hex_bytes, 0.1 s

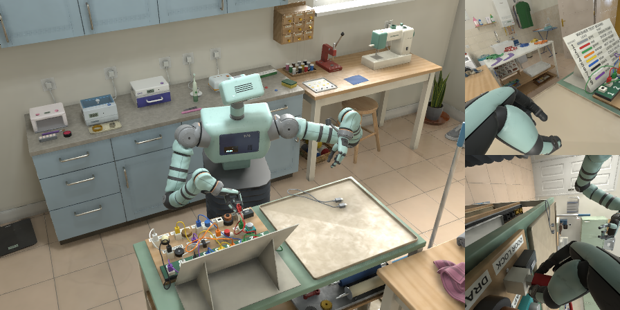R -6 1259 1495, 35 76 -54, 90 -12 42, 4, tips 12 29 103, 16 53 106, 6 37 53. L 382 1077 1567, -50 86 -8, -16 0 99, 16, tips 13 -19 105, 12 -59 105, 5 -36 62. Base. Camera 1320, -1 55 84, 100 2 0

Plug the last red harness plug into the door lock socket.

800800800800800800FFF800800800800800800800800800800800800800800800CD2800800800800800800800800800800800800
